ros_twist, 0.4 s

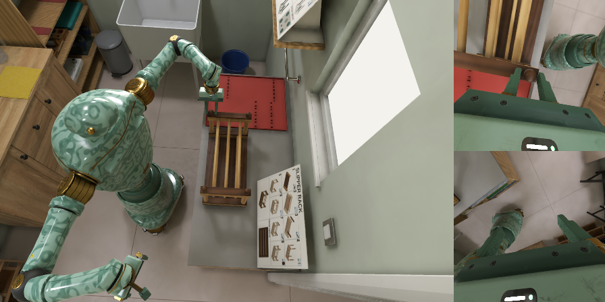R 403 -424 310, 0 0 -100, 0 -100 0, 110. L 375 340 239, 10 -32 -94, -95 -30 0, 34. Base. Camera 660 -317 1297, -12 41 -90, 94 35 3

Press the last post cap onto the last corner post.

right_twist: {linear: {x: 0.000, y: 0.000, z: 0.000}, angular: {x: 0.00, y: 0.00, z: 0.00}}
right_gripper: {position: 0.110}
left_twist: {linear: {x: 0.000, y: 0.001, z: 0.078}, angular: {x: 0.00, y: 0.00, z: 0.00}}
left_gripper: {position: 0.034}
cmd_vel: {linear: {x: 0.000, y: 0.000}, angular: {z: 0.000}}
